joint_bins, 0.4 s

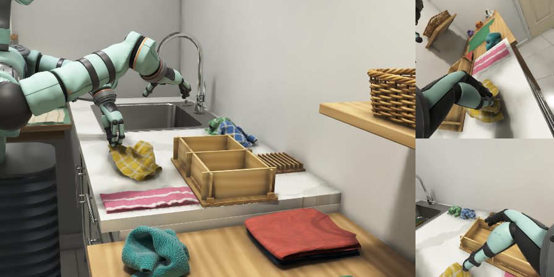R joints 10 92 18 107 137 -66 53, 456 -337 240, 0 71 -71, 100 0 0, 81, tips 13 -10 103, 18 89 104, 3 90 105. L joints 90 4 -64 97 81 -89 71, 335 -228 83, 0 0 -100, -45 89 0, 0, tips 12 -32 105, 18 -44 106, 4 -43 106. Torso joints 240. Base. Camera 165 -1451 443, 33 90 -27, 94 -34 3

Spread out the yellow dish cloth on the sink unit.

128 128 128 128 128 128 128 255 128 128 128 128 128 128 128 128 128 133 131 133 129 136 125 128 0 128 128 128 128 128 128 128 128 128 128 128 128 128
